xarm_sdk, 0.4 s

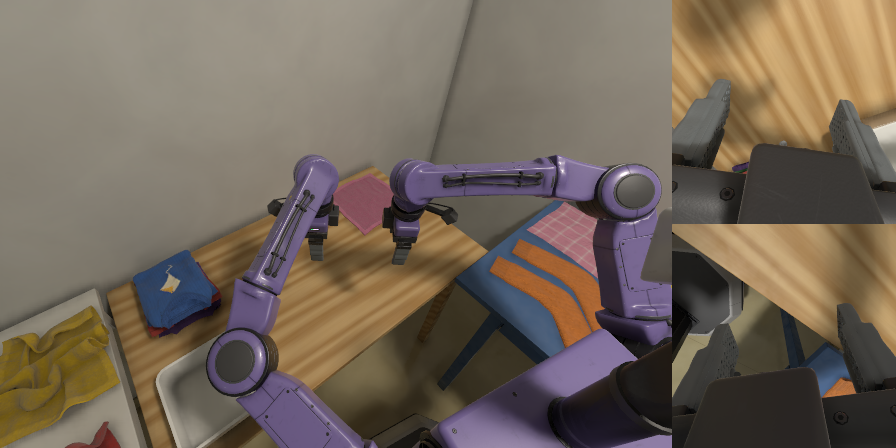R 478 -11 271, 8 -4 -100, 88 -46 8, 80. L 566 155 271, 8 -4 -100, -88 47 -9, 80. Base. Camera 99 332 865, 62 -29 -73, -42 -91 1
right.set_servo_cartesian([478.0, -10.6, 271.4, 175.1, -0.1, 62.2])
right.set_gripper_position(719)
left.set_servo_cartesian([566.0, 155.1, 270.9, -175.1, 0.2, -117.9])
left.set_gripper_position(725)
base.move(0.0, 0.0, 0.0)

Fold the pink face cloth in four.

right.set_servo_cartesian([485.3, -25.8, 261.3, 175.6, 0.1, 64.8])
right.set_gripper_position(673)
left.set_servo_cartesian([565.0, 141.9, 260.8, -175.6, 0.0, -115.3])
left.set_gripper_position(678)
